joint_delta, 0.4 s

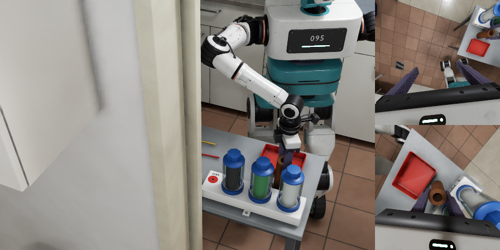R joints 108 30 -121 99 -77 66 150, 461 -143 101, 0 0 -100, 100 5 0, 49. L joints 150 45 -119 102 132 -99 50, 374 233 400, 0 0 -100, 0 -100 0, 128. Torso joints 336. Base. Camera 1590 -475 1248, -77 0 -64, 3 100 -3

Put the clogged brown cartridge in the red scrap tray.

R562515521543540543472482 L500501500501500500500500 B500500500
